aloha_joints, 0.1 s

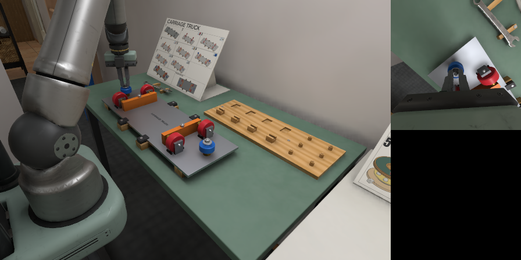R joints -25 34 35 98 -23 55 12, 372 411 56, 0 0 -100, 84 -54 0, 12. Torso joints 476. Base. Camera 27 -465 423, 53 65 -55, 78 -62 1
[-0.436, 0.594, 0.619, 1.713, -0.403, 0.965, 0.210, 0.11, 0.476, 0.000, 0.000, 0.000]

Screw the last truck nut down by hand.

[-0.517, 0.565, 0.505, 1.715, -0.323, 0.944, 0.602, 0.05, 0.475, 0.000, 0.000, 0.000]
